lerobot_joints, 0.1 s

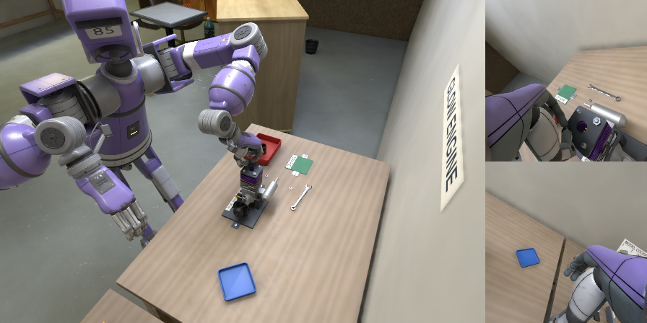R joints 124 80 -77 132 77 -83 53, 428 -273 261, 0 0 -100, 100 -1 0, 69, tips 15 5 125, 21 89 125, 4 89 126, -12 89 122. L joints 138 22 -118 109 88 -99 153, 468 126 156, 0 0 -100, -30 -95 0, 1, tips 18 -33 106, 19 -55 107, 6 -43 74, -10 -41 66. Torso joints 441. Base. Camera 876 -426 796, -46 58 -68, 79 61 -1
{"right_j1.pos": 123.9, "right_j2.pos": 80.2, "right_j3.pos": -77.1, "right_j4.pos": 132.2, "right_j5.pos": 76.7, "right_j6.pos": -82.7, "right_j7.pos": 52.7, "right_grip.pos": 72, "right_thumb_x.pos": 15.2, "right_thumb_y.pos": 4.9, "right_thumb_z.pos": 124.5, "right_index_x.pos": 21.3, "right_index_y.pos": 88.8, "right_index_z.pos": 125.4, "right_middle_x.pos": 4.3, "right_middle_y.pos": 88.8, "right_middle_z.pos": 125.5, "right_ring_x.pos": -12.4, "right_ring_y.pos": 88.9, "right_ring_z.pos": 122.1, "left_j1.pos": 137.9, "left_j2.pos": 22.3, "left_j3.pos": -118.0, "left_j4.pos": 109.1, "left_j5.pos": 88.5, "left_j6.pos": -99.1, "left_j7.pos": 153.2, "left_grip.pos": 1, "left_thumb_x.pos": 17.7, "left_thumb_y.pos": -33.4, "left_thumb_z.pos": 106.2, "left_index_x.pos": 18.9, "left_index_y.pos": -55.0, "left_index_z.pos": 107.2, "left_middle_x.pos": 6.4, "left_middle_y.pos": -43.2, "left_middle_z.pos": 74.1, "left_ring_x.pos": -10.2, "left_ring_y.pos": -40.6, "left_ring_z.pos": 66.2, "t1.pos": 441.3, "forward.pos": 0.0, "left.pos": 0.0, "turn_left.pos": 0.0}

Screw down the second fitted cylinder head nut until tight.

{"right_j1.pos": 124.0, "right_j2.pos": 80.0, "right_j3.pos": -77.0, "right_j4.pos": 132.2, "right_j5.pos": 76.8, "right_j6.pos": -82.8, "right_j7.pos": 52.8, "right_grip.pos": 72, "right_thumb_x.pos": 15.4, "right_thumb_y.pos": 5.1, "right_thumb_z.pos": 124.5, "right_index_x.pos": 21.3, "right_index_y.pos": 88.7, "right_index_z.pos": 125.4, "right_middle_x.pos": 4.3, "right_middle_y.pos": 88.7, "right_middle_z.pos": 125.5, "right_ring_x.pos": -12.3, "right_ring_y.pos": 88.3, "right_ring_z.pos": 122.1, "left_j1.pos": 140.4, "left_j2.pos": 27.6, "left_j3.pos": -119.5, "left_j4.pos": 118.7, "left_j5.pos": 76.8, "left_j6.pos": -91.5, "left_j7.pos": 137.6, "left_grip.pos": 0, "left_thumb_x.pos": 18.3, "left_thumb_y.pos": -37.7, "left_thumb_z.pos": 104.1, "left_index_x.pos": 19.6, "left_index_y.pos": -52.9, "left_index_z.pos": 105.5, "left_middle_x.pos": 6.4, "left_middle_y.pos": -43.2, "left_middle_z.pos": 71.3, "left_ring_x.pos": -10.2, "left_ring_y.pos": -40.6, "left_ring_z.pos": 63.3, "t1.pos": 440.8, "forward.pos": 0.0, "left.pos": 0.2, "turn_left.pos": 0.0}
